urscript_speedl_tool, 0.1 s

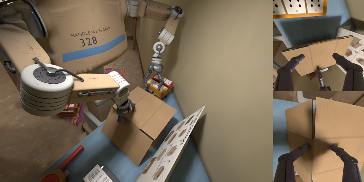R -8 583 392, 17 96 21, 61 -27 75, 63, tips 0 -38 146, 0 42 147. L 138 526 582, -6 87 -50, 74 -29 -60, 79, tips 0 48 146, 0 -48 147. Base. Camera 741, 5 70 71, 100 -7 0

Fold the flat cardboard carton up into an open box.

speedl(in_tool([-0.002, 0.028, 0.043, 0.00, 0.00, 0.00]), a=5) # right
rq_move(159) # right
set_thumb([0.000, 0.000, 0.000]) # right
set_index([0.000, -0.014, 0.000]) # right
speedl(in_tool([0.000, 0.000, 0.000, 0.00, 0.00, 0.00]), a=5) # left
rq_move(96) # left
set_thumb([0.000, 0.000, 0.000]) # left
set_index([0.000, 0.000, 0.000]) # left
set_base([0.000, 0.000, 0.00])
